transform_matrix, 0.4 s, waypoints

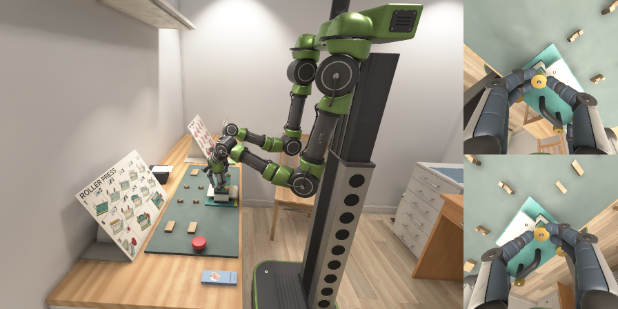R 472 -123 968, 0 0 -100, -69 -72 -1, 22, tips 0 -20 144, 12 16 145, -12 22 147. L 475 14 965, 0 0 -100, 72 -70 0, 14, tips 0 16 144, 12 -15 146, -12 -17 146. Base. Camera 377 961 1510, 3 -93 -37, -100 -4 3
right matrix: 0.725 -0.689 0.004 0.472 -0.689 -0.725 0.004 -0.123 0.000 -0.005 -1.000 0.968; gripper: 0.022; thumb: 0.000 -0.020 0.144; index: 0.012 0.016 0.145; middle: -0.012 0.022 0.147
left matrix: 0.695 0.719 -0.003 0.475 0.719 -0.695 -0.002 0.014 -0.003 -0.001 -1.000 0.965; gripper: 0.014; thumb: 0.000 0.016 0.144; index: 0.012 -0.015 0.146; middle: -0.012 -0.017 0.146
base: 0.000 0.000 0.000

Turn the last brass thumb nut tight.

right gripper: 0.018; thumb: 0.000 -0.019 0.143; index: 0.012 0.010 0.144
left matrix: 0.959 0.284 -0.001 0.475 0.284 -0.959 -0.001 0.014 -0.001 0.001 -1.000 0.966; gripper: 0.001; thumb: 0.000 -0.009 0.132; index: 0.012 0.004 0.137; middle: -0.012 0.004 0.138
